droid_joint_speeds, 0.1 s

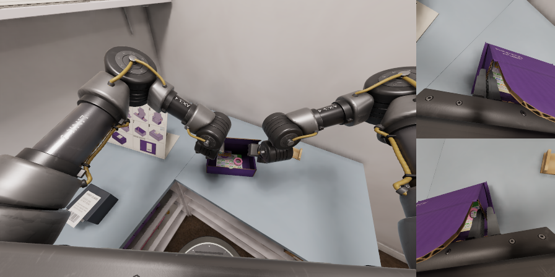R joints 99 24 -119 127 -73 -42 17, 520 -196 144, 57 -2 -82, -7 -100 -3, 8. L joints 102 -5 -119 109 -71 -30 27, 527 13 146, 57 -2 -82, 2 -100 3, 2. Torso joints 768. Base. Head 3 48. Camera 129 5 662, 67 3 -74, 5 -100 0

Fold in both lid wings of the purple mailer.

[-0.01, -0.06, -0.03, 0.02, -0.06, -0.08, 0.13, 0.82, -0.01, 0.01, -0.01, 0.01, 0.00, -0.02, 0.00, 1.00, 0.001, 0.000, 0.000, 0.00, 0.00, 0.00]
